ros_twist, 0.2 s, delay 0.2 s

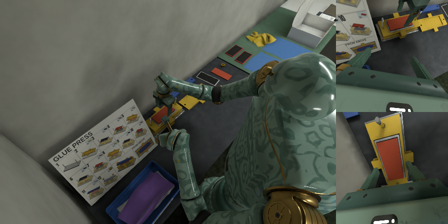R 489 -291 98, 1 0 -100, -86 51 -1, 75. L 414 -87 181, 28 -55 -78, -89 -46 1, 110. Base. Camera 315 383 992, 13 -59 -80, -98 -21 0

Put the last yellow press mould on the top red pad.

right_twist: {linear: {x: -0.043, y: -0.072, z: 0.076}, angular: {x: -0.01, y: 0.02, z: 0.00}}
right_gripper: {position: 0.082}
left_twist: {linear: {x: 0.000, y: 0.000, z: 0.000}, angular: {x: 0.00, y: 0.00, z: 0.00}}
left_gripper: {position: 0.110}
cmd_vel: {linear: {x: 0.000, y: 0.000}, angular: {z: 0.00}}
